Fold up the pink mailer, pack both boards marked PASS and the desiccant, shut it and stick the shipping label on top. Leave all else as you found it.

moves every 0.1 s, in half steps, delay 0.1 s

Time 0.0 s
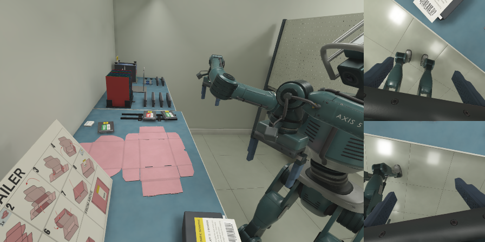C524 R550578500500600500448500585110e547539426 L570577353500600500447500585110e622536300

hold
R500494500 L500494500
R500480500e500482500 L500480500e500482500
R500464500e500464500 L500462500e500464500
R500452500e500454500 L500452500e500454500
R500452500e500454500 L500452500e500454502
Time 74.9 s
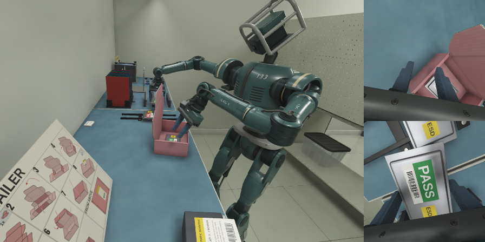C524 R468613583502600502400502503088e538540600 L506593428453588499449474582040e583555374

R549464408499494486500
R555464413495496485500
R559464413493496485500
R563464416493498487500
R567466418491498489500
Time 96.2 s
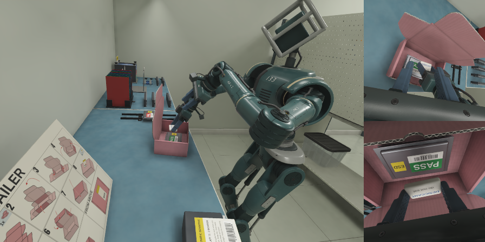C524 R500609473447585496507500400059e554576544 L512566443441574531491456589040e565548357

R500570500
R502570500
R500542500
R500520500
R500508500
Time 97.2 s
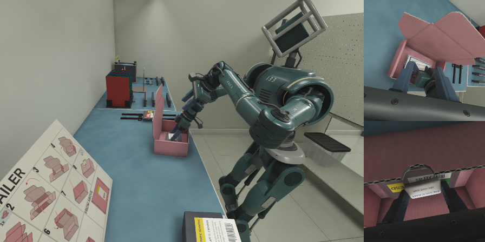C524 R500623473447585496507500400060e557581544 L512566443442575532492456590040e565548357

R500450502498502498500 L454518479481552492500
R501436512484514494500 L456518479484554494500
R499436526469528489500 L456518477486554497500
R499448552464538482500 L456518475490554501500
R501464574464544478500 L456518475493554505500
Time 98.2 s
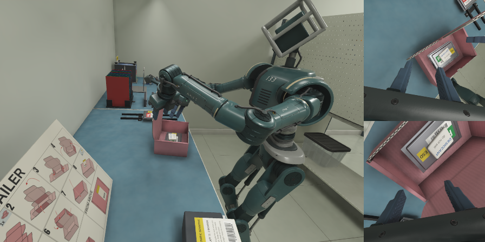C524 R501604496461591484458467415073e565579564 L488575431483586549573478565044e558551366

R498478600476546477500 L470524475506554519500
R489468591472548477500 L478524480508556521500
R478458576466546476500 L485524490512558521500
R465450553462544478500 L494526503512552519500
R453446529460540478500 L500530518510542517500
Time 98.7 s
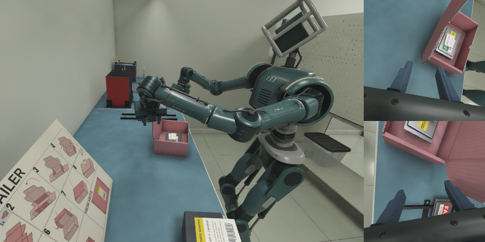C524 R499596524473592473419463455073e573576576 L480582424498579561598491515044e553554375

R447450505458534474500 L503540530505524511500e494512518
R445454488457532470500 L502546536
R454470477462526462500 L501534528
R467484473466520456500 L501518514
R481504470476514459500
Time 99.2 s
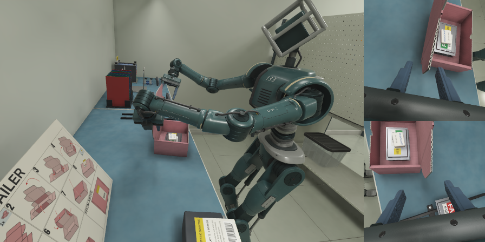C524 R487584525484583446403478496073e563571567 L480591431505577564600498495044e551558380

R493524469485510466500
R500542464492504481500
R500546462499502494500
R500532476
hold
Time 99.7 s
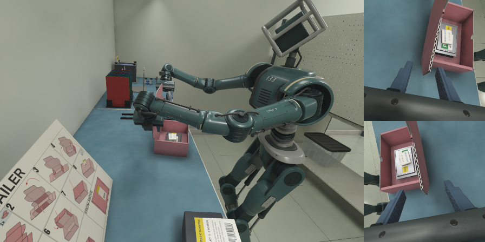C524 R484590517499576435400502505073e557570558 L480592431505577564600498495044e551558380

R500502500
hold
R500502498500500500460 L500502502500500500460
R501506494500500500460 L501506508500500500460
R499512490500500500460 L502512516500502500460
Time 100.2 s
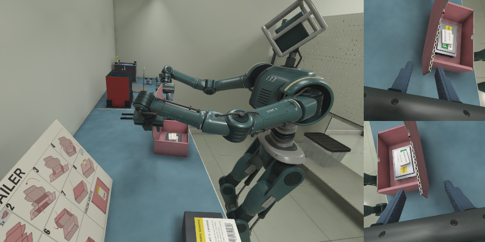C524 R484592515498577436400502505073e557571557 L480592431505577564600498495042e551558380

R499512490500500500460 L501512514500502500467
R499508494500502500460 L499510510
R500502498500502500460 L500504504
R502500500500500500463
hold
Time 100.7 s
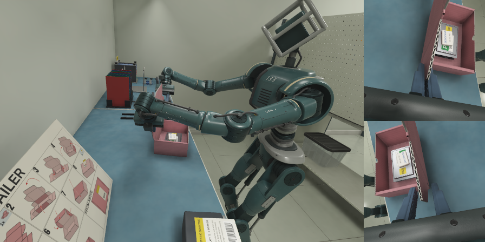C524 R484594513498577436400502506028e558573557 L481594434505577564600498494003e551559382

hold
hold
R500500500500502500500 L500500500500498500500
R506500501500512502500 L506500501500488502500
R512500499500526504500 L512500501500474504500
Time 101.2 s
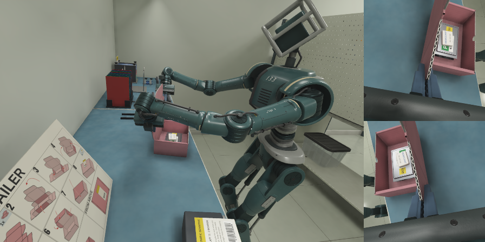C524 R484594513497577436400502506002e558573557 L481594434505577564600498495002e551559381

R521502496500544504500 L522502502499456506500
R525502494500556504500 L526502505501444506500
R529502491500562504500 L529502507501438506500
R527504489498564504500 L529502509502438504500e548496441
R526506484498564504500 L529502513504438504500
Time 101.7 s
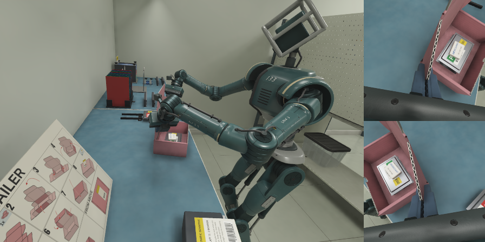C524 R490595512464575445414496550002e571585567 L486594435471576559591504540002e563564363

R524506482498564504500 L527504515503438506500
R522508480496564504500 L524504519505438507500
R520510480496564504500 L524506523505438507500
R518512478493562505500 L522508524507438509500
R517514476493562509500 L519510526509440513500
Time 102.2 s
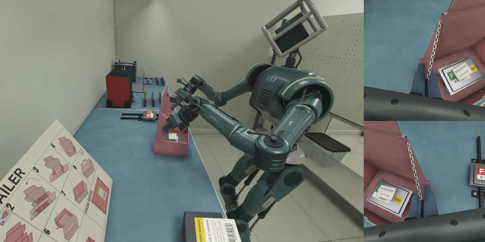C524 R496595507433569473457494590002e580594568 L493595439437570534553506584002e569565357

R517518476490558515500 L517514526512444519500
R516522478488554521500 L518518524514446523500
R518530480487546531500 L520524522515454534500
R518536484488538541500 L522530518516464544500
R519542492491522549500 L521538510513480552500e534566522
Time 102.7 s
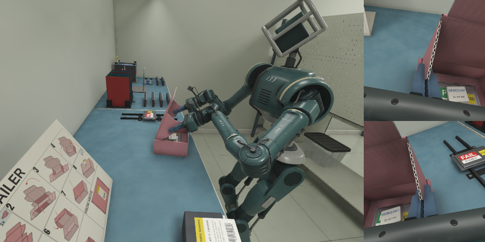C524 R501599501412546505506500600002e586607553 L499599444412548505506500600002e567581369

R519546496497510552500 L519542506509492555500e542554506
R514534497501502534500 L516530504504500539500
R506518499501500512500
L502504502
hold
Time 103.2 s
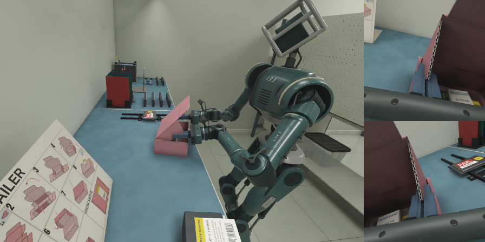C524 R505605500402516510511505599002e602614553 L502606445401517501500496600002e575592372

R500506498500500496540
R506506499500500496540
R520504502502498496540
R551498509502498498540e529496529
R580494520502494496500
R568490543511480487500
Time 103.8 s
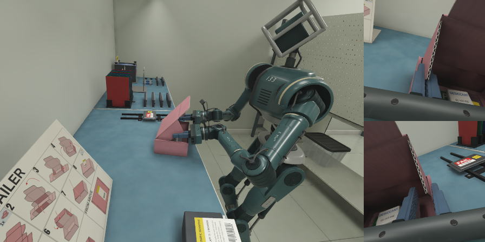C524 R510606500402518510510504599032e605614555 L502606445401517501501495600002e575592372

R534484564520462480500
R502466562525452474500e479374651
R487448547527450473500e454348634
R481440528525452474500e450354593
R479440512523456474500e456378560
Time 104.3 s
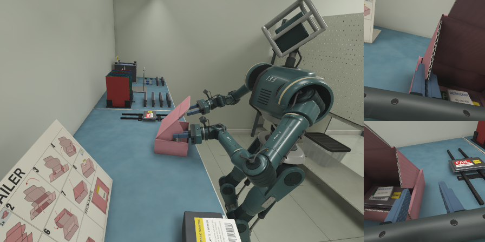C524 R518599513408536484478488597054e606590586 L502606445401517501501496600002e575592372

R478438502523458474500
R479436494523458474500
R477434486523454474500
R477432474523450472500
R478432462525448472500
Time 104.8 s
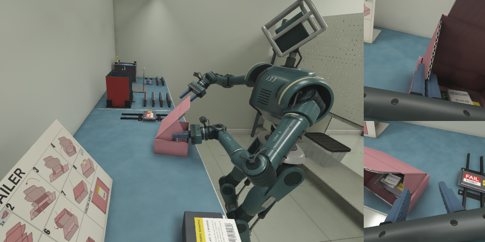C524 R513584515427559464444479580054e593566594 L502606445401517501501496600002e575592372

R481442446525446470500
R485458432527446471500
R488476422527448473500
R490492417527448473500e404458394
R491502413525450472500e417454387
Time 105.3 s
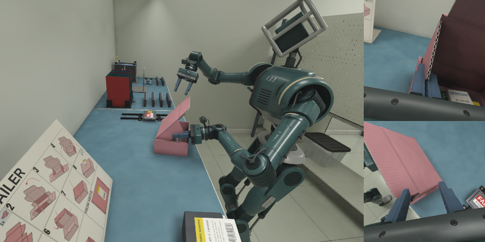C524 R507569502466583456410485540054e565557576 L502606445401517501501496600002e575592372

R489506410523458476500
R490512404516474485500
R495518407
R514530439
R532540477
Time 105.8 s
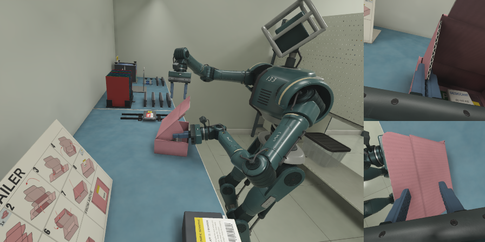C524 R504571476499594467400501505054e548549548 L502606445401517501501496600002e575592372

R534552499
R524562500
R502570502
R480570502
R457564504
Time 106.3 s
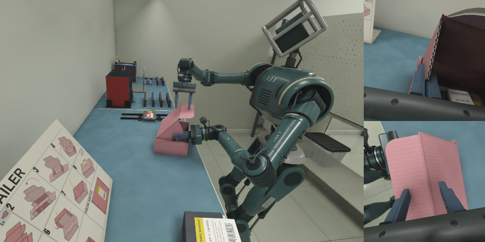C524 R511582473498594466400500505054e550557550 L502606445401516501501496600002e575592372

R451552503
R470540501
R496516502
R504504502
hold
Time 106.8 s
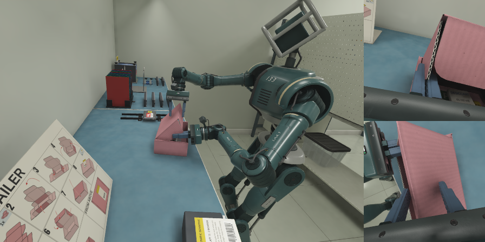C524 R504593473499594466400501505054e550561548 L502606445401517500500496600002e574592372

hold
R498504502500500500500 L504500500502502498522
R498504504 L514500501
R498504504500498500500 L544492500
R498506504500498502500 L573486497
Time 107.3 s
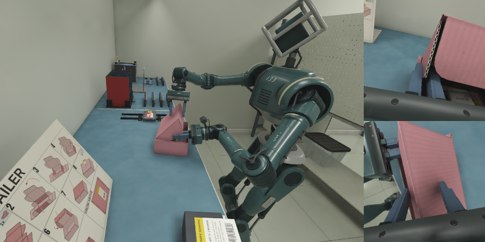C524 R504593473498594466400500505054e550561548 L503606445401517501500496600014e575593371

R504514504501500510500 L581486490e526506481
R512524505502500522500 L570492481e524500476
R518538504501500534500 L539498472e523492472
R522546504502502540500 L513504469e519488472
R526550505502502536500 L498504480
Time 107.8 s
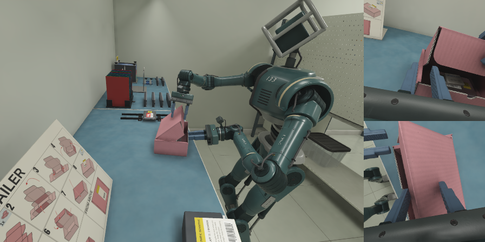C524 R507597473485593466401485503055e553564553 L521603442402518502501495600024e582593366

R526548503502500524500 L497502492
R518532504501500512500
L500500500
hold
hold
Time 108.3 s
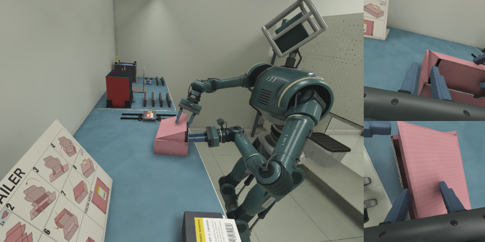C524 R512605473466588467406465503055e558570559 L521604439402517502501495600024e583592363

R502506502501500494505 L496502500502496498506
R512508503499500472500 L477504494513482487500
R522508502499500450500 L457506488525466474500
R522516500500500442500 L456510477532462465500
R522528498499500448500 L463514468536462463500
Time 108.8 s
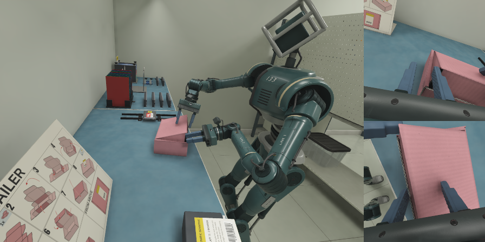C524 R513605473477591466403477504061e556569557 L518604438403524494492489599030e580594368

R514530499497500468500 L476522457540464462500e493502509
R508528501 L487524452542468464500e503496494
R504514500500500496500 L495522445544470466500
R500496498 L502522438545470468500
R497466486498500502500 L509516431547470471500
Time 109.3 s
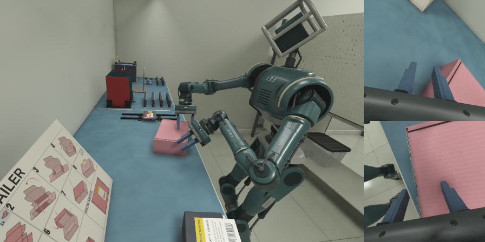C524 R517611473505594465400507504060e556572553 L510610426424562481451464580030e580595369

R492442475495502506500 L514512425547470473500
R494456481496502504500 L522504418549470475500
R497482494 L527498412551470477500
L533488411550472483500e580454428
R500500500 L537480413545476488500
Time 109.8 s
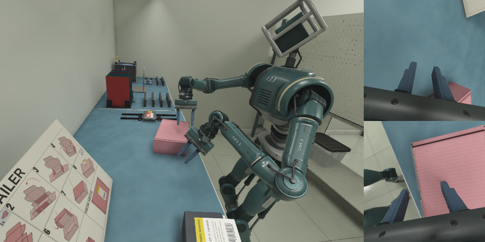C524 R516603470503593463400505504060e554569551 L515612406446584496423452543030e593591356

L538476419539484494500
L538478425532490497500
L535478433524492500500e585462470
L534482439520494504500e581502498
L539488434518496506500e587530517
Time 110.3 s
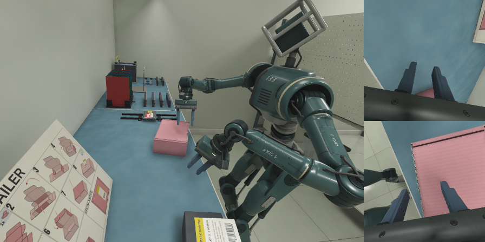C524 R516603469503593463400505504060e554569551 L523607386450585517416448516030e617576341

L546492422513498509500
L555496413511496513500
L561504412507496515500
L565510414502494516500
L567514418498494518500
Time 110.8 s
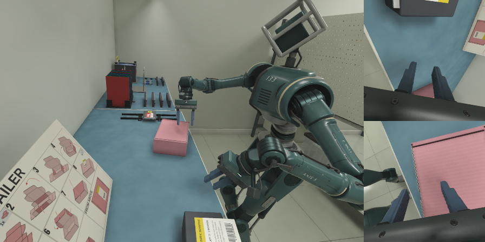C524 R516603470503593463400505504060e554569551 L535604367442577527421439505030e641587350

L568516420496492520500
L570520423494490521500
L570522425491486527500
L563524430488482537500
L544520440487478545500
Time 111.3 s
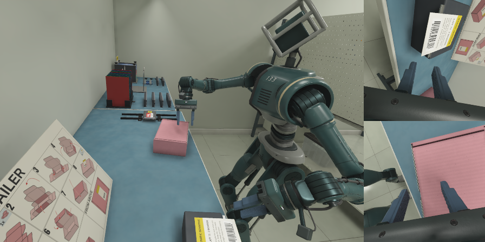C524 R516603470503593463400505504060e554569551 L555609344425563519436423501030e659596368

L513510455489476551500
L491504471489478545500
L489502485493486525500
hold
hold
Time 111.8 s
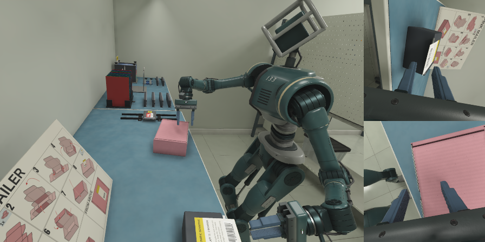C524 R516603470503593463400505504060e554569551 L559611333405531499469405500030e659609391

hold
L476502502
L452508499
L440510498
L446510499
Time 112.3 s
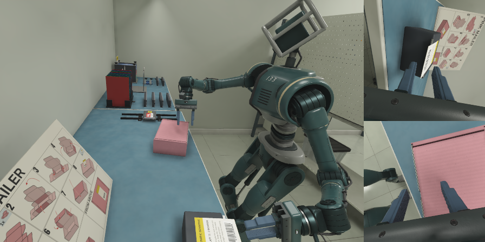C524 R516603470503593463400505504060e554569551 L554612333405531499469405500030e656610389

L466504501
hold
hold
hold
R500500500500500500460 L500502500500500500470
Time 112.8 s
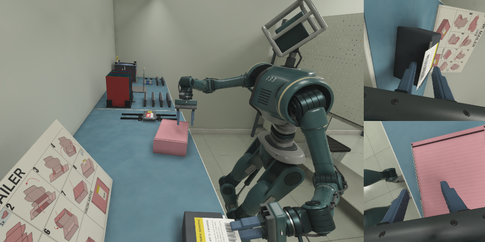C524 R516603470503593463400505504060e554569551 L547613333405531499469405500030e651611386

R500500500500500500460
R500500500500500500460 L500500500
R500500500500500500463
hold
hold
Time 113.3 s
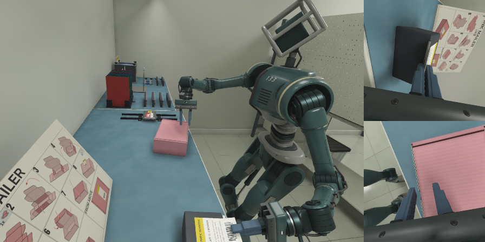C524 R516603470503593463400505504027e554569551 L547612333405530498470405500001e651611386

hold
hold
R496500504 L502510500500502496500
R475502534502498502500 L500500500
R449504565504498504500 L498488500
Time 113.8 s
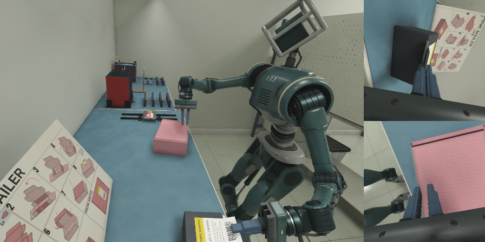C524 R515603470503593463400505504012e554569551 L547612333404529498471404499000e651611386

R435506586504500504500 L492470501
R435506588502500504500 L488456501
R444506577502500504500 L488450501
R456504560502500504500 L490444501
R476502534502500504500 L491438505
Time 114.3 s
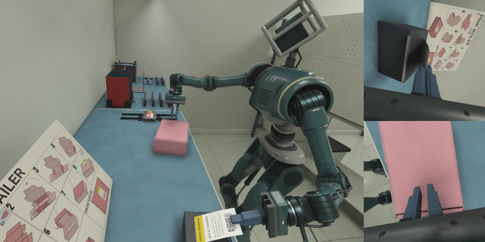C524 R501604490500594465400502504012e556567558 L545604333405531499469405500000e651609381

L488442515502502498500
L464462539502506496500
L437486564505510492500
R498502500 L424498579507510493500
R498500500 L424500581507510495500
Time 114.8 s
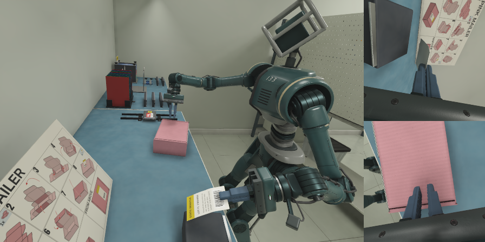C524 R498604494499594466400500504012e557566560 L535592343406535505465406499000e647607373

L427496583505510494500
L429496585505508492500
L433496588505508492500
L435494590505508494500
L440494592505506494500
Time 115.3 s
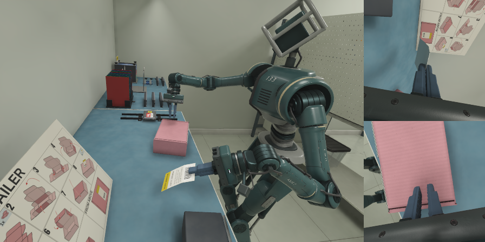C524 R498604494499594466400500504012e556566560 L516591366410540513459409497000e631608368

L444496593503504492500
L450496595501504492500
L456496600499504494500
L462498601499502494500
L467498603499502494500
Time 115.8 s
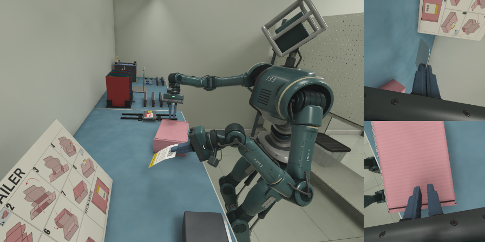C524 R498604494499594466400500504012e556566560 L502590391413546517453412498000e612610372

L475496606497502494500
L481496607496502496500
L487494607496502498500
L493494608496500498500e454506560
L501494609e462504562
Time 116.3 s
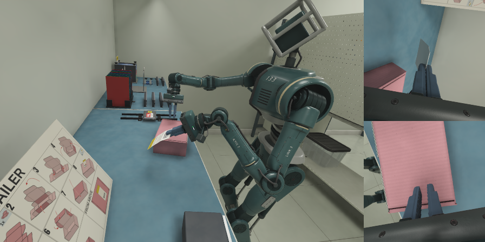C524 R498604494499594466400500504012e556566560 L497589420415550516449414501000e595613387

L507494607496498500500e469504567
L513494608498498502500e479504572
L517494608498496504500e487504573
L520496604497494508500e495506572
L524500603499494510500e505506571
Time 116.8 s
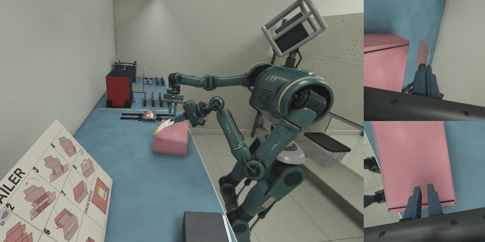C524 R498604494499594466400500504012e556566560 L499588445414550513450413502000e588614405

L528508601499492512500e518508564
L530516598498490516500e529508555
L533530594498492522500e538512540
L532538584496496524500e530510517
L519526550496498518500e512504501
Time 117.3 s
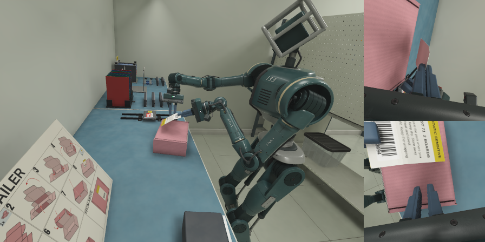C524 R498604494499594466400500504012e556566560 L508592474407536504464407500000e593616421

L506510517
hold
hold
hold
hold
